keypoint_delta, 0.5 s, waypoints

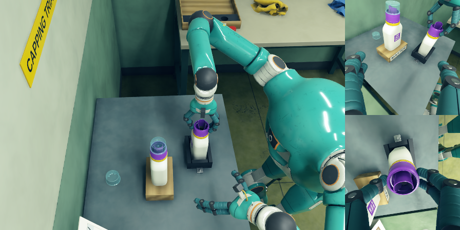R 114 960 756, 1 100 -1, 100 -1 -9, 50, tips 0 -34 146, 12 33 147, -12 34 147. L 146 913 481, -54 49 69, 76 -7 64, 126, tips 0 75 145, 12 -74 147, -12 -74 147. Camera 1939, 1 76 64, 100 -1 0

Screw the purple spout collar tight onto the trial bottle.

R500475500479500502521500498t500486500i500514500m500514500
